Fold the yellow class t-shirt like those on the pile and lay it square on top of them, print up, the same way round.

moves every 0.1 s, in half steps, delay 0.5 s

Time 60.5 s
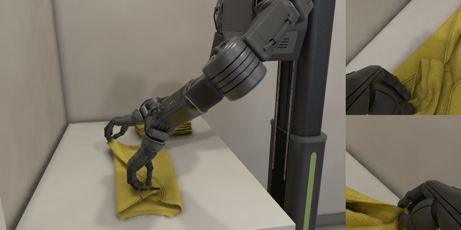C516 R440604530451587491415450485000t511542600i520548605m503551605r490544602l477546592e543564579 L478609454521598503596479517000t514462601i518452604m504448605r489451602l477449592e529522403

Lt500499501i500502501m500504501r500506499l500506500
Lt500496500i500503500m500504500
L502498500t500495500i500505500m500505500
Lt500495500i500505500m500506500r500501500
Li500505500
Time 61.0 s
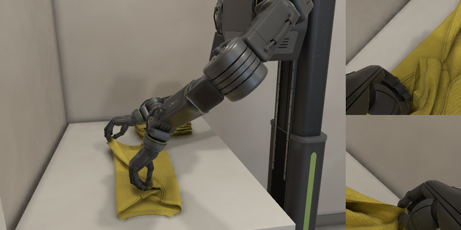C516 R440604530451587491415450485000t511542600i520548605m503551606r490544602l477546592e543564579 L479609454520598503596479517000t512465603i518452604m504452605r489456603l476454592e530523403

Li499507498m500505499
Lt501490497i499505498m500503498
Lt502483494i499508497m500504497
Lt503476490i499511495m501506496
hold
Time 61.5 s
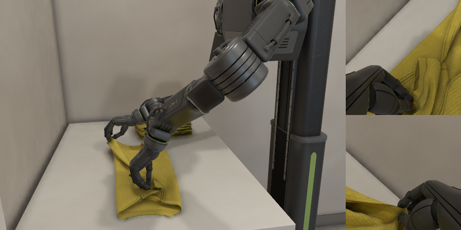C516 R440604530451587491415450485000t511542600i520548605m503551606r490544602l477546592e543564579 L479609454521598503596479517000t512464605i518455606m503457606r489461602l476460592e530523403

Lm501506497
hold
Lt503481492
hold
hold
